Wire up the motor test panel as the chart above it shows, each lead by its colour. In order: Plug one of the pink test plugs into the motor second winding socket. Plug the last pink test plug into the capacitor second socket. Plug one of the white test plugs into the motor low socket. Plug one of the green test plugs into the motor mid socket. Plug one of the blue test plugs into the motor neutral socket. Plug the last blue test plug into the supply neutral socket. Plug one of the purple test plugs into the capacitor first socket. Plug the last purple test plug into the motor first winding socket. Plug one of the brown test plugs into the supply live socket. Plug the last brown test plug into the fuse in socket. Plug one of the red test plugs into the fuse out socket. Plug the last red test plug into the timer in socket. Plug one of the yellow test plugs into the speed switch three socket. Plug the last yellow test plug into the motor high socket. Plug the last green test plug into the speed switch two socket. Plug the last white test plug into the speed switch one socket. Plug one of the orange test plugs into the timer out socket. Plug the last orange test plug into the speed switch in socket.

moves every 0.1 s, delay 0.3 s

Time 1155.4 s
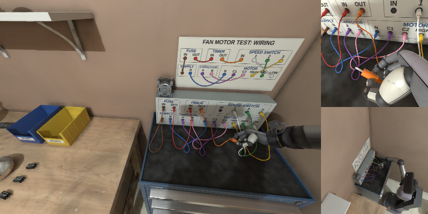C538 R577606328418557494520537591002t514528590i516548592m505537553r491536547e576527261 E506538

R502497512500525502500
R501497510499525500500e491489492
R500497509499525499500e489489492
R500498509498525498500
R499498509497524497500
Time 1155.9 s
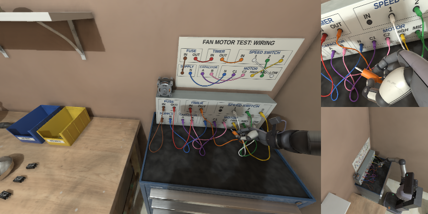C538 R580604334416551521544539581002t514528590i516548592m505537553r491536547e576525258 E506538

R499498508495524497500
R498498507494524496500
R497499507493524496500e473489506
R496499507493524497500e459489515
R496500508492523497500e459492518
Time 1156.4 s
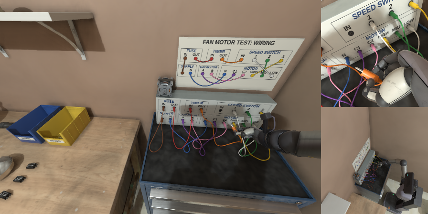C538 R581604340432554549572540556002t514528590i516548592m505537553r491536547e570520255 E506538

R497501511492524497500e492499505
R498501514491523498500e523507496
R500501517490523500500e532513499
R500504523488520502500
R497508531485518504500i501493496r500500499
